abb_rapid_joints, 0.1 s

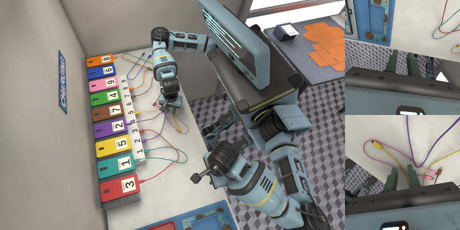R joints 120 30 -94 119 92 -86 29, 401 -82 932, 0 2 -100, 87 -49 -1, 25. L joints 137 72 -81 124 111 -110 54, 370 342 1093, 1 2 -100, -2 -100 -2, 23. Torso joints 407. Base. Camera 566 494 1857, -15 -51 -85, -96 29 0
T_ROB_R: MoveAbsJ [120.2,29.8,-93.6,119.3,91.7,-86.0,28.7], vmax, fine, tool0;
T_ROB_R: g_MoveTo 24.9;
T_ROB_L: MoveAbsJ [136.6,72.2,-80.8,123.6,110.6,-109.9,54.1], vmax, fine, tool0;
T_ROB_L: g_MoveTo 23.2;
Set_torso [406.9];
Set_base [0.0,0.0,0.0];

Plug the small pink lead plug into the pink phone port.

T_ROB_R: MoveAbsJ [120.6,32.9,-94.0,119.3,91.9,-86.0,46.0], vmax, fine, tool0;
